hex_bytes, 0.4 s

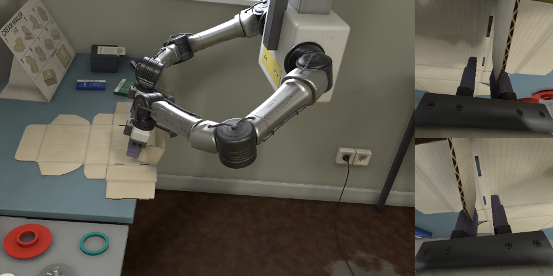R -163 907 1439, -26 96 -4, 15 0 -99, 24. L -145 907 1219, -26 96 -1, 2 0 -100, 24. Base. Camera 965, 5 57 82, 100 -10 0

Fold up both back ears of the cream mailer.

51D5DD934818778856CB851EA3892A7DF78079ECBB800800800
